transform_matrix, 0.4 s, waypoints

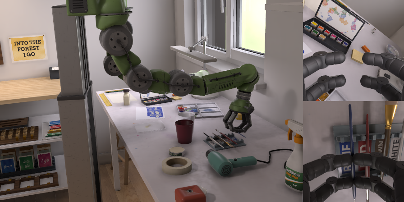R 559 -97 44, -23 -8 -97, -93 -26 24, 0, tips 18 -8 130, 18 7 130, -18 8 130, -18 -8 130. L 390 466 120, -37 86 -34, 72 50 49, 21, tips 18 18 130, 18 -18 131, -18 -18 131, -18 18 131. Base. Camera 170 -1657 649, 2 96 -27, 100 -4 -5
right matrix: 0.270 -0.935 -0.231 0.559 -0.963 -0.260 -0.076 -0.097 0.011 0.243 -0.970 0.044; gripper: 0.000; thumb: 0.018 -0.008 0.130; index: 0.018 0.007 0.130; middle: -0.018 0.008 0.130; ring: -0.018 -0.008 0.130
left matrix: -0.589 0.717 -0.372 0.390 0.061 0.498 0.865 0.466 0.806 0.487 -0.337 0.120; gripper: 0.021; thumb: 0.018 0.018 0.130; index: 0.018 -0.018 0.131; middle: -0.018 -0.018 0.131; ring: -0.018 0.018 0.131
base: 0.000 0.000 0.000

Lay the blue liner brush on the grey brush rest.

right matrix: 0.270 -0.936 -0.227 0.559 -0.963 -0.258 -0.084 -0.096 0.020 0.242 -0.970 0.021; thumb: 0.018 0.008 0.119; index: 0.019 -0.021 0.102; middle: -0.017 -0.018 0.108; ring: -0.018 0.020 0.106
left matrix: -0.589 0.717 -0.372 0.390 0.060 0.498 0.865 0.466 0.806 0.487 -0.337 0.120; thumb: 0.018 0.019 0.131; index: 0.018 -0.019 0.131; middle: -0.018 -0.019 0.131
